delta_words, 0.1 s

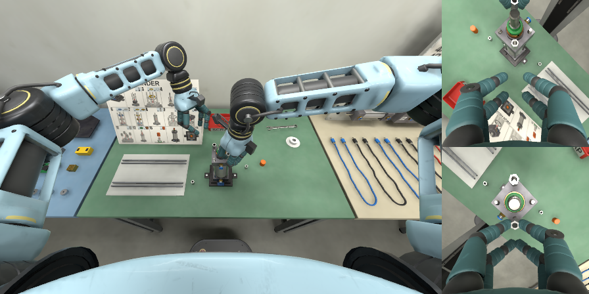R 37 406 250, -6 100 6, 72 0 70, 8, tips 18 -12 131, 19 11 130, -19 6 128, -19 -6 128. L -80 393 367, 23 94 -25, -72 0 -69, 23, tips 19 20 131, 19 -19 131, -19 -19 131, -19 20 131. Base. Head 0 54. Camera 620, 0 81 58, 100 0 0

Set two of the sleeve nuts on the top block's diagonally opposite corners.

R left 1 down 10 near 1 tipaway 0 close 8t500511496i500484492m500494497r500506497 L right 0 open 1i500500500r500499500 B500500500
